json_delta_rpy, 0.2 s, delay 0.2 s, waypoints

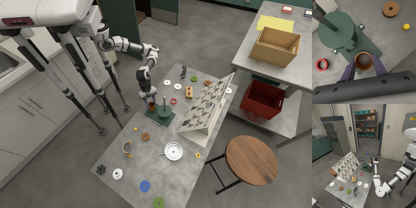R 526 -333 76, 19 -38 -91, -90 -44 0, 44. Base. Camera 589 -884 928, -3 54 -84, 100 -2 -5

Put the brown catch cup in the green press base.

{"arm": {"position": {"x": 9.9, "y": -6.2, "z": -12.0}, "grip": 0.33}}
